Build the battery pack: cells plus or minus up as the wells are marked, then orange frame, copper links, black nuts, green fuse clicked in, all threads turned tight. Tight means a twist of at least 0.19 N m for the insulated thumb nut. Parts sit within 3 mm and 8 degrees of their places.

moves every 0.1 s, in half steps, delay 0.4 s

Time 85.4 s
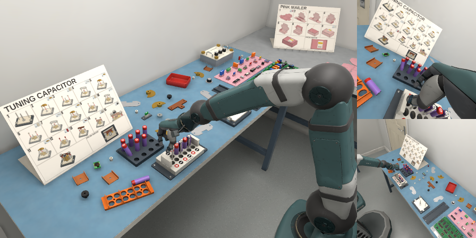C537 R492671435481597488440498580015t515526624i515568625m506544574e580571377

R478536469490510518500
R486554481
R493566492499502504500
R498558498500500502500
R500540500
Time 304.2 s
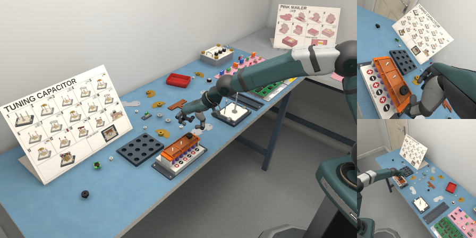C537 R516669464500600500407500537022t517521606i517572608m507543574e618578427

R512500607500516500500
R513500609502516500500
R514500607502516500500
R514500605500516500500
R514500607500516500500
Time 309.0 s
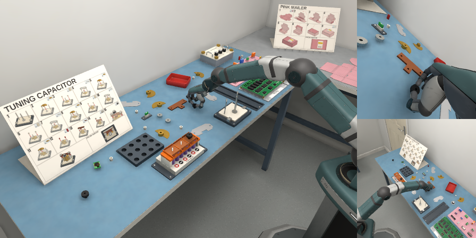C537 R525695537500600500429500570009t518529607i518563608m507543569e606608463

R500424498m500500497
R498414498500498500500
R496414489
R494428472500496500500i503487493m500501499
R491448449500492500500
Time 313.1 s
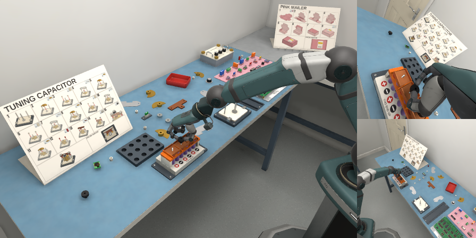C537 R507675449500600500404500527009t518529607i519563609m507544563e612581424

Rt501508497i501490495
Rt500503499i500496498
Rt500499500i500501500
Rt500496500i500503500
Rt500495501i500504500
hold
Rt500500499i499503500m500499504
Ri499501499m500499507
R500500500t500502499i499500499m500499507
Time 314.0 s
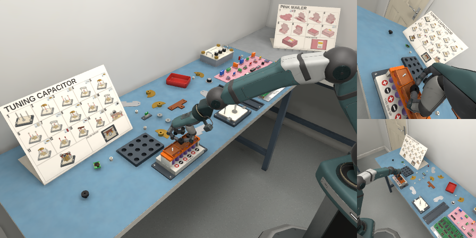C537 R507676449500600500404500527011t517528607i519564609m507544563e611581424

R500502500i499500499m500500506
R500502498m500500504
R497502485500498500500i499500500m500500503
R495500474500494500500
R503500478
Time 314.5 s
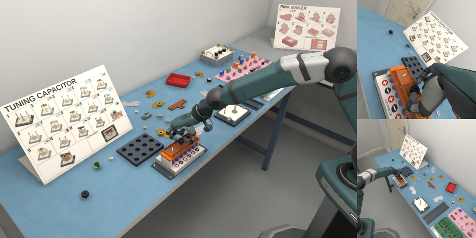C537 R507676449500600500404500527014t517526606i518567608m507543569e611582424

R514500493
R520500523500506500500
R516500548500510500500
R496502546i500497499
R477500524
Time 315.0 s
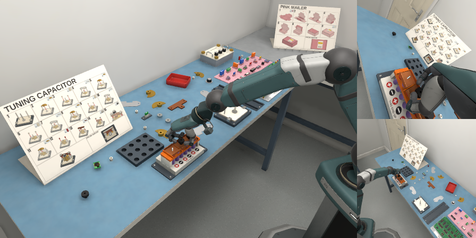C537 R507677445500600500403500524013t517527606i517567608m507543574e611581423

R469500483500496500500
R479500453500492500500
R501502455500492500500
R521504480500498500500t504504498
R531500519500506500500t501502499
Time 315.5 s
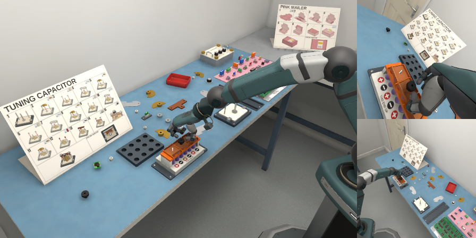C537 R507677453500600500404500529013t517527606i517567608m507543574e610582426

R522496548500510500500t500501500
R496502546500508500500t499500500
R475502523i500496499
R469500481500496500500t500499500
R479500453500490500500
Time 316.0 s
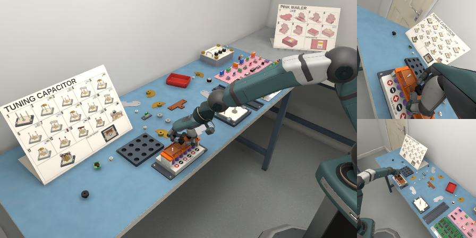C537 R509676447500600500403500526014t518527606i517570609m507543574e612581424

R501502455t505502499
R521504480t505503498
R531500519500504500500t501501499
R522496548500508500500i500501500
R496502546500508498500i500497499
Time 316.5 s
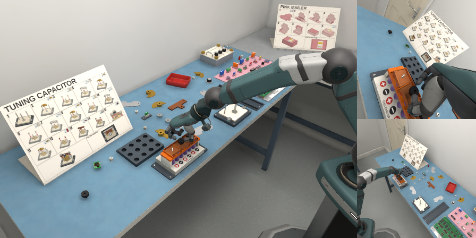C537 R506676450500600500404500527015t513524608i517567608m507543574e610583424

R475502523
R469500481500496500500t499500501
R479500453500490500500
R501500455t504503499
R521504480t504504498
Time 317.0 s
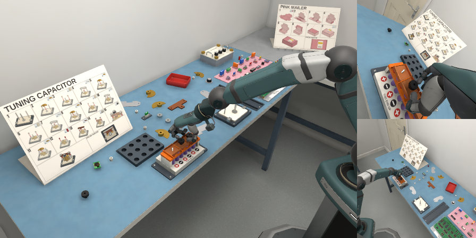C537 R509677452500600500404500529014t518527606i517568608m507543574e612581425

R531500519500504502500t502501499
R522498548500510500500
R496502546t500499500
R475502523500502500500
R469500481500496500500
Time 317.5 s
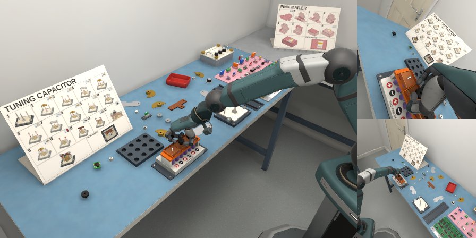C537 R508677446500600500403500525013t517527606i517567608m507543574e611581423

R479500453500490500500
R499500455t503503499
R521502480t503504499
R533500519500504500500t501502500
R522498548500510500500t501500500
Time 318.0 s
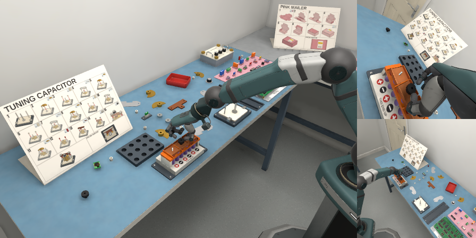C537 R506677451501600500404501528016t514524607i517567608m507543574e610583425

R496502546t500499500
R475502523
R469500481500496500500
R479500453500492500500
R501502455500492502500t504503499
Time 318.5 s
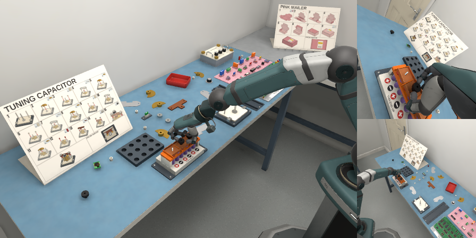C537 R510677450500600500404500528014t518528607i517570609m507543574e612581425

R523504478t504504498
R533500519500504500500t501502499
R522496548500510500500
R496502546t499500500
R475502523i500496498
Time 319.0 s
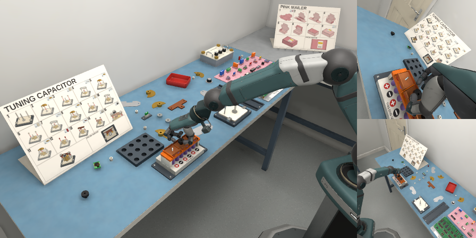C537 R506677446500600500403500525015t517525607i517567608m507543574e610582424

R469500483500496500500i500499499
R479500453500492500500
R502500453500492502500t505502499
R521504478500498500500t505503498
R530500521500504500500t502501499
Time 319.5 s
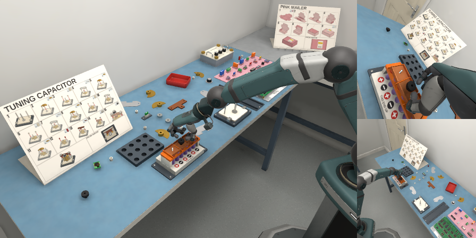C537 R507677453500600500404500529013t517527606i517567608m507543574e610582426

R522498548500510500500t500501500
R496502546t499500500i500497499
R476502528i500496500
R477500511
Ri500499500
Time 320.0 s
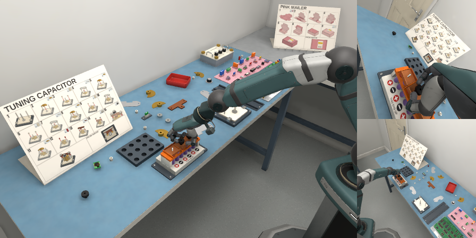C537 R509676447500600500403500525015t518527606i517570608m507543574e612581424

Ri500501500
Rt501502500i500501500
R497500495
R490500471500496500500
R487500448500492500500t502502499
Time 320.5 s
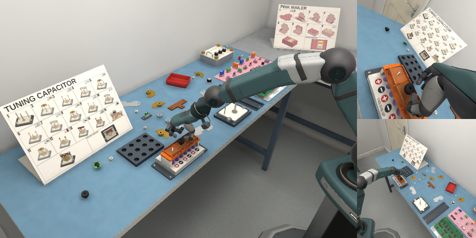C537 R507677454500600500404500529014t517525607i517566608m507543574e610583426

R502502451500492500500t506503499
R522504476t507504498
R531502519500504500500t502501499
R522498550500510502500t500499500
R496502546500510500500t498499500i500497499
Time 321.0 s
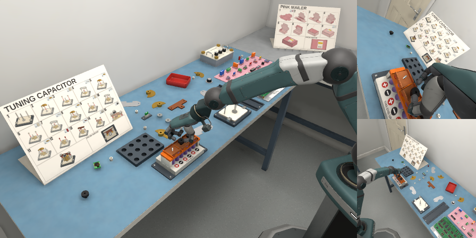C537 R506676447500600500403500525015t515525607i517567608m507543574e610583424

R475500523i500495499
R468500485500496500500i500498499
R479500453500490500500
R500502453500492500500t504502499i500501500
R521504478t505503498
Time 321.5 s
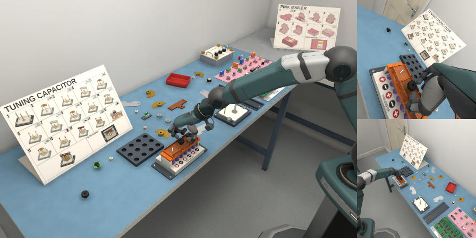C537 R508677453500600500404500529013t518527606i517568608m507543574e612581425

R533500519500504500500t502501499
R522496548500510500500
R496502546t499500501i500496499
R475502523
R469500483500496500500
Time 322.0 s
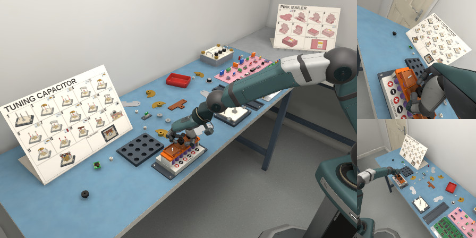C537 R509677446500600500403500525014t518527606i517568608m507543574e611581423

R479500453500490500500
R501502455t504503499
R523504478t504504498
R531500519500504502500
R522496548500510502500t500501500
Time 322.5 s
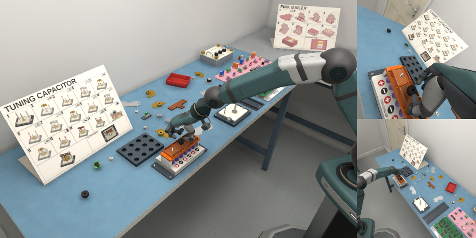C537 R506676450500600500404501527016t514524608i517567608m507543574e610583425

R498502547i500497499
R475502523t499499500i500496499
R469500483500496500500i500499500
R479500453500490500500
R501500455t504502499
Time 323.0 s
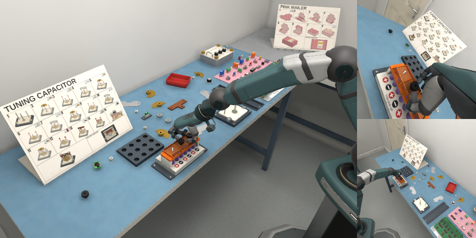C537 R510677451500600500404500529013t518527606i517569608m507543574e613580424

R521504478t505503499
R531500519500504500500t502502500
R522498548500510500500t500501500
R496502546t499500500
R475502523i500496498
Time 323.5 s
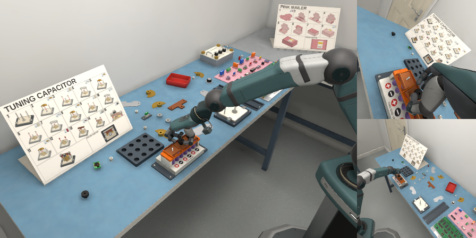C537 R507677446500600500403500525014t517526606i517567608m507543574e610582424

R469500483500496500500i500499499
R479500453500490500500
R501500455t504502499
R521504478t505503498
R531500519500504500500t502501499
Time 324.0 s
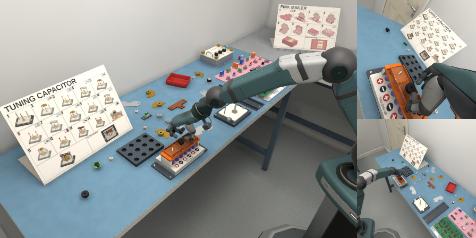C537 R507677453500600500404500529013t517527606i517567608m507543574e610582426

R522498548500510500500t500501500
R496502546t499500500i500497499
R477502524i500496499
R469500483500496500500i500499500
R479500453500490500500
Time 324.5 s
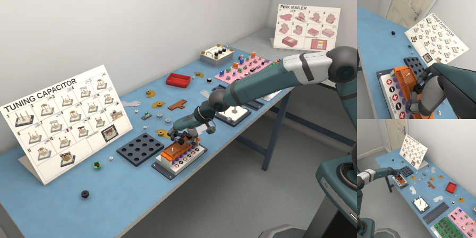C537 R509676447500600500403500525015t518527606i517570608m507543574e612581424

R501502455t504502499
R521504480t504503498
R531500519500504500500
R522496548500510500500t500501500
R496502546t500500501
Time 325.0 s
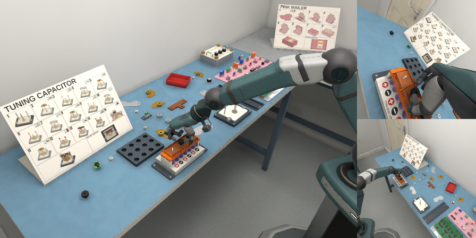C537 R506676447500600500403500525015t515525607i517567607m507543574e610583424

R475502523i500496499
R469502481500496500500i500499500
R479500453500492500500
R501502455500492502500t504503499
R523504478t503503498
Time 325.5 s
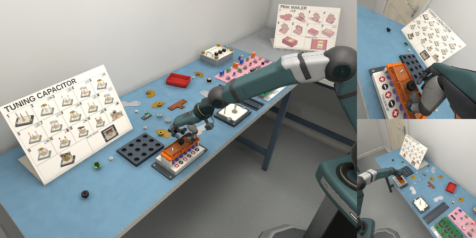C537 R508677453500600500404500529013t518527606i517567608m507543574e612581425

R533500519500504500500
R522498548500510500500
R496502546
R475502523i500496499
R469500483500496500500
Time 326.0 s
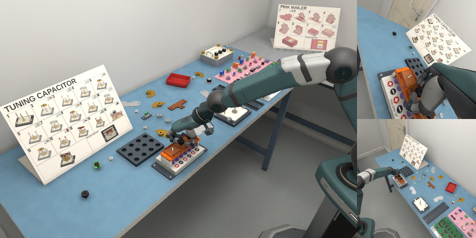C537 R509677446500600500403500525013t518527606i517567608m507543574e611581423

R479500453500492500500
R497500454500492502500i500501500
R516502475
R520500492
R509498498500500500500
